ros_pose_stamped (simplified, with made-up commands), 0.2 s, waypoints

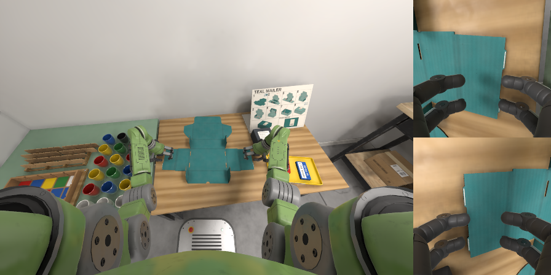R 504 -270 29, 0 32 -95, 0 95 32, 38, tips 18 -22 130, 18 31 131, -18 31 131, -18 -31 131. L 503 250 28, 0 -33 -94, 0 94 -33, 44, tips 18 31 131, 18 -29 130, -18 -29 130, -18 31 132. Base. Head 0 54. Camera 107 0 800, 58 0 -81, 0 -100 0
right_pose: {position: {x: 0.5038, y: -0.2699, z: 0.0289}, orientation: {x: 0.002, y: -0.986, z: -0.165, w: 0.001}}
right_gripper: {position: 0.0375}
right_thumb: {thumb_x: 0.0180, thumb_y: -0.0221, thumb_z: 0.1300}
right_index: {index_x: 0.0184, index_y: 0.0314, index_z: 0.1306}
right_middle: {middle_x: -0.0184, middle_y: 0.0314, middle_z: 0.1306}
right_ring: {ring_x: -0.0184, ring_y: -0.0313, ring_z: 0.1305}
left_pose: {position: {x: 0.5030, y: 0.2498, z: 0.0284}, orientation: {x: 0.000, y: -0.986, z: 0.166, w: 0.002}}
left_gripper: {position: 0.0443}
left_thumb: {thumb_x: 0.0181, thumb_y: 0.0313, thumb_z: 0.1315}
left_index: {index_x: 0.0184, index_y: -0.0290, index_z: 0.1300}
left_middle: {middle_x: -0.0184, middle_y: -0.0290, middle_z: 0.1300}
left_ring: {ring_x: -0.0184, ring_y: 0.0307, ring_z: 0.1315}
base: {forward: 0.0000, left: 0.0000, turn_left: 0.000}
head: {pan: 0.002, tilt: 0.949}

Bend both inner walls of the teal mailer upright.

right_pose: {position: {x: 0.5038, y: -0.2709, z: 0.0122}, orientation: {x: 0.001, y: -0.986, z: -0.164, w: 0.000}}
right_gripper: {position: 0.0458}
right_thumb: {thumb_x: 0.0180, thumb_y: -0.0311, thumb_z: 0.1310}
right_index: {index_x: 0.0184, index_y: 0.0316, index_z: 0.1306}
right_middle: {middle_x: -0.0184, middle_y: 0.0316, middle_z: 0.1306}
right_ring: {ring_x: -0.0184, ring_y: -0.0316, ring_z: 0.1306}
left_pose: {position: {x: 0.5029, y: 0.2518, z: 0.0127}, orientation: {x: -0.001, y: -0.986, z: 0.166, w: 0.002}}
left_gripper: {position: 0.0469}
left_thumb: {thumb_x: 0.0181, thumb_y: 0.0307, thumb_z: 0.1306}
left_index: {index_x: 0.0184, index_y: -0.0316, index_z: 0.1310}
left_middle: {middle_x: -0.0184, middle_y: -0.0316, middle_z: 0.1310}
left_ring: {ring_x: -0.0184, ring_y: 0.0317, ring_z: 0.1306}
base: {forward: -0.0001, left: -0.0003, turn_left: 0.000}
